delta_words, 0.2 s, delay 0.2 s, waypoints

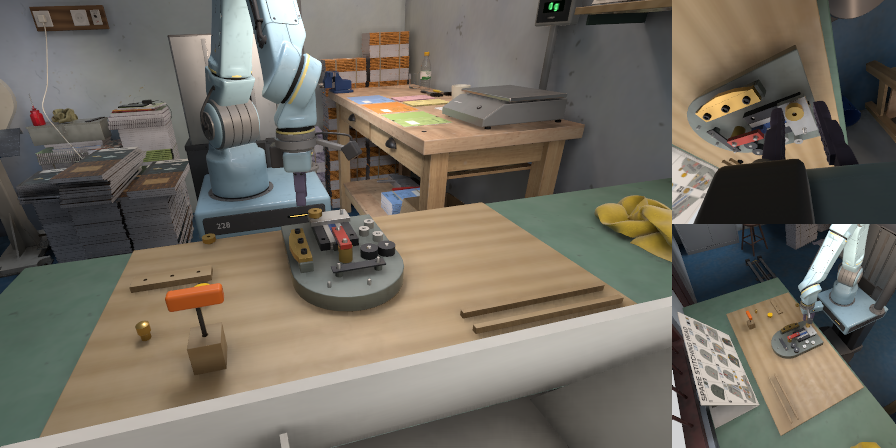R -71 245 606, 0 100 0, -2 0 100, 30. Camera 349, -2 44 90, 100 4 0

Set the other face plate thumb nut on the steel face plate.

R left 63 down 12 away 7 ccw 45 close 1
